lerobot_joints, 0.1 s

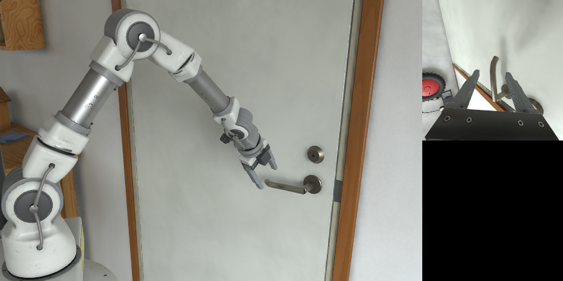R joints -9 31 7 105 53 13 27, 599 211 1119, 50 38 -78, 71 33 62, 61. Torso joints 421. Camera 159 -761 1575, 26 91 -31, 96 -27 0
{"j1.pos": -8.7, "j2.pos": 30.7, "j3.pos": 7.5, "j4.pos": 105.4, "j5.pos": 53.3, "j6.pos": 13.0, "j7.pos": 27.4, "grip.pos": 76, "t1.pos": 421.0}

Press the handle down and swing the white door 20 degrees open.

{"j1.pos": -8.3, "j2.pos": 35.8, "j3.pos": 9.4, "j4.pos": 101.9, "j5.pos": 54.1, "j6.pos": 10.7, "j7.pos": 25.8, "grip.pos": 46, "t1.pos": 421.0}
